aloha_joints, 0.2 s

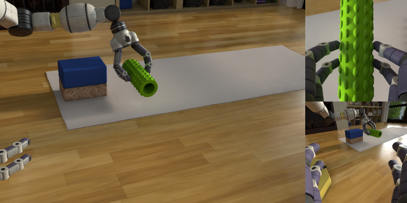R joints -3 34 -5 131 107 -57 13, 448 -119 253, 16 98 -7, 99 -16 -3, 202, tips 29 -117 235, 29 116 235, -29 116 235, -29 -116 235. L joints 37 52 2 80 74 -76 11, 830 753 122, 43 -33 -84, -86 -42 -28, 89, tips 29 58 235, 29 -57 235, -29 -59 234, -29 60 234. Torso joints 43. Camera 955 -978 924, -2 87 -49, 100 5 5
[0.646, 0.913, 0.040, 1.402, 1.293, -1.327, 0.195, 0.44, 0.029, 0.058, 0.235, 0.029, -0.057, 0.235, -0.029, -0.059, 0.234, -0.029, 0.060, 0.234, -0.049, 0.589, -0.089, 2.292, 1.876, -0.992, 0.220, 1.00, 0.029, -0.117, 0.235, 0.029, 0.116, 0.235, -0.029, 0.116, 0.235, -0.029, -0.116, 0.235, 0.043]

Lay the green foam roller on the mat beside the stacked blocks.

[0.594, 0.943, 0.091, 1.350, 1.336, -1.325, 0.116, 0.37, 0.029, 0.034, 0.230, 0.029, -0.023, 0.227, -0.029, -0.023, 0.227, -0.029, 0.025, 0.228, -0.048, 0.587, -0.090, 2.290, 1.878, -0.994, 0.218, 1.00, 0.029, -0.117, 0.235, 0.029, 0.116, 0.235, -0.029, 0.116, 0.235, -0.029, -0.116, 0.235, 0.043]
